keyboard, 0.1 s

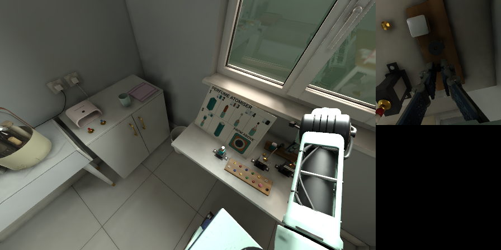R 600 736 398, 0 100 1, 61 0 79, 12. Base. Camera 798, 0 78 62, 100 0 0

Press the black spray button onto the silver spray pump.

> r1 x12
